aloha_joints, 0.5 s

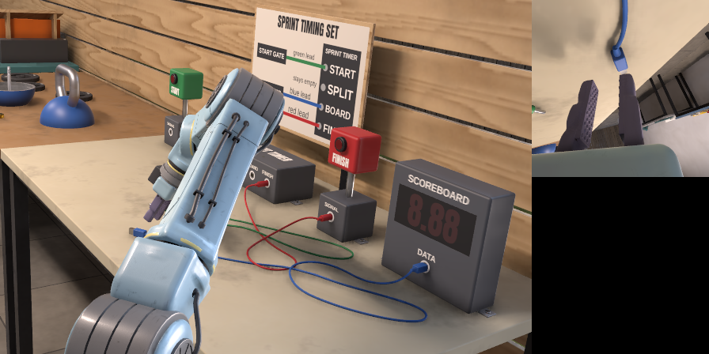R joints -34 54 37 74 -18 65 -80, 361 552 49, -39 29 -88, -83 -52 20, 23. Torso joints 438. Base. Camera -221 -594 552, 57 76 -30, 81 -58 8
[-0.592, 0.947, 0.640, 1.299, -0.317, 1.138, -1.399, 0.32, 0.438, 0.000, 0.000, 0.000]

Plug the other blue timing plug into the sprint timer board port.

[-0.620, 0.956, 0.634, 1.347, -0.292, 1.048, -1.337, 0.32, 0.438, 0.000, 0.000, 0.000]
